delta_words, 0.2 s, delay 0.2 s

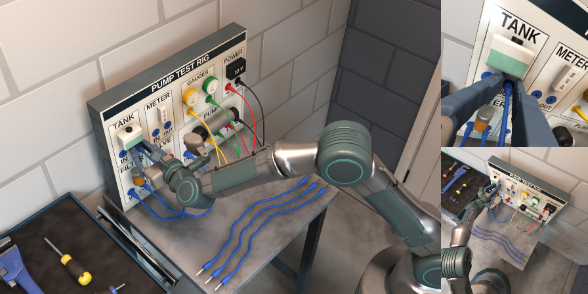R -216 926 920, -62 11 77, 76 -14 63, 22. Base. Camera 2057, 0 71 70, 100 0 0

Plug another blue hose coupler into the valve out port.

R right 43 up 16 near 50 tipnear 4 ccw 10 tipright 14 close 3 B500500500
